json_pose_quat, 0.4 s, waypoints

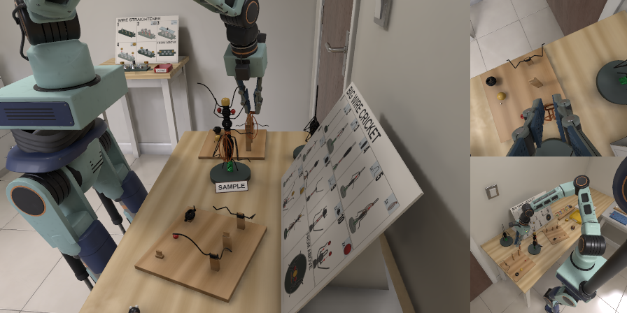R 463 149 157, 5 37 -93, 99 -16 0, 16. Base. Camera 532 -727 489, -12 86 -49, 99 12 -5
{"arm": {"position": [0.463, 0.149, 0.157], "rotation": [0.125, -0.747, -0.637, -0.143], "gripper": 0.016}, "base": [0.000, 0.000, 0.000]}

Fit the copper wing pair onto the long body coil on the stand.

{"arm": {"position": [0.497, 0.142, 0.192], "rotation": [0.087, -0.872, -0.452, -0.168], "gripper": 0.001}}
